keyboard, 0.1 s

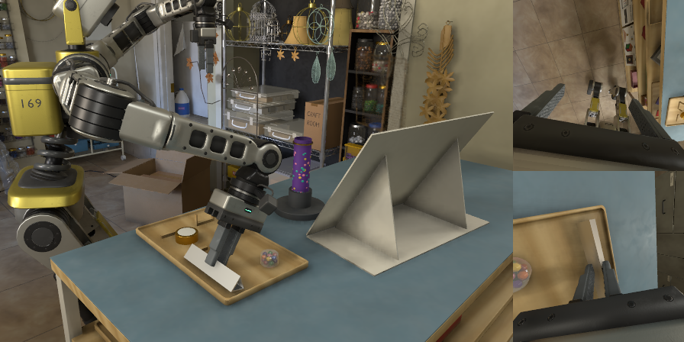R -65 409 698, -38 86 -33, -65 -50 -57, 16. L -160 128 1402, 0 100 0, 31 0 -95, 110. Base. Camera 441, 1 32 95, 100 -2 0

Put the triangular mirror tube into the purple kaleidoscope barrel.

R> a1 k2 j3 x4
